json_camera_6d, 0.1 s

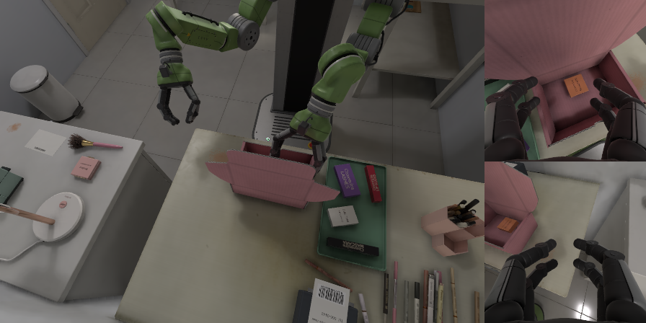R -173 -122 683, 12 96 24, -99 12 3, 26, tips 18 -21 147, 18 21 146, -18 21 146, -18 -21 146. L 130 8 623, -32 82 48, -79 -51 35, 86, tips 18 51 147, 18 -51 147, -18 -51 147, -18 51 147. Base. Camera 691, -8 -45 -89
{"right": {"position": [-0.173, -0.122, 0.683], "rotation": [0.000, 0.241, -0.971, -0.993, 0.115, 0.028], "gripper": 0.026, "thumb": [0.018, -0.021, 0.147], "index": [0.018, 0.021, 0.146], "middle": [-0.018, 0.021, 0.146], "ring": [-0.018, -0.021, 0.146]}, "left": {"position": [0.130, 0.008, 0.623], "rotation": [-0.532, 0.263, -0.805, -0.786, -0.507, 0.354], "gripper": 0.086, "thumb": [0.018, 0.051, 0.147], "index": [0.018, -0.051, 0.147], "middle": [-0.018, -0.051, 0.147], "ring": [-0.018, 0.051, 0.147]}, "base": [0.000, 0.000, 0.000]}

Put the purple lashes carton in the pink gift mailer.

{"right": {"position": [-0.173, -0.122, 0.683], "rotation": [0.001, 0.242, -0.970, -0.993, 0.114, 0.028], "gripper": 0.026, "thumb": [0.018, -0.021, 0.146], "index": [0.018, 0.021, 0.146], "middle": [-0.018, 0.021, 0.146], "ring": [-0.018, -0.021, 0.146]}, "left": {"position": [0.177, 0.005, 0.615], "rotation": [-0.643, 0.234, -0.729, -0.679, -0.614, 0.402], "gripper": 0.086, "thumb": [0.018, 0.051, 0.147], "index": [0.018, -0.051, 0.147], "middle": [-0.018, -0.051, 0.147], "ring": [-0.018, 0.051, 0.147]}, "base": [0.000, 0.000, 0.000]}
